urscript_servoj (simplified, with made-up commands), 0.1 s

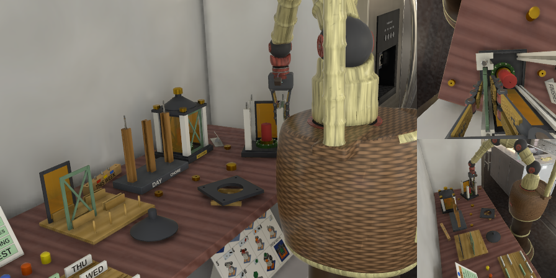R joints 46 43 30 67 0 40 19, 503 -496 131, 0 0 -100, 91 42 0, 19. Torso joints 425. Base. Camera -476 1175 697, 60 -74 -31, -79 -61 -7
servoj([0.8105, 0.7419, 0.5236, 1.1661, -0.0010, 0.7022, 0.3242])
rq_move(218)
set_torso([0.425])
set_base([0.000, 0.000, 0.0000])

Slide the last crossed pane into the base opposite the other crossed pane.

servoj([0.8099, 0.7276, 0.5205, 1.1732, -0.0009, 0.7125, 0.3249])
set_base([0.000, 0.000, 0.0002])
